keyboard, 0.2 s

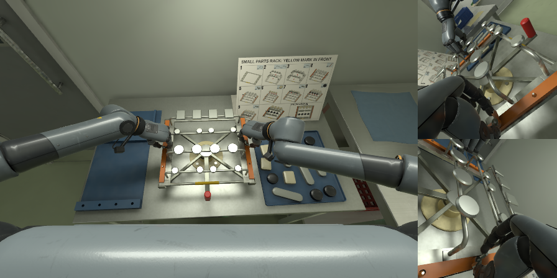R 158 642 359, 8 99 9, -76 0 64, 9, tips 22 29 123, 25 66 124, 6 44 75, -13 40 67. L -180 642 344, -2 99 11, -100 -1 -7, 8, tips 19 -30 124, 25 -63 125, 6 -44 67, -13 -41 59. Base. Head 0 60. Camera 753, 0 87 50, 100 0 0

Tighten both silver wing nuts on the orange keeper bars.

R> d1 r11 q4 z29 thumb -1 -16 0 index 1 14 -1 L> r12 q4 z16 thumb -1 9 0 index 0 -8 0 middle 0 0 3 ring 0 0 3
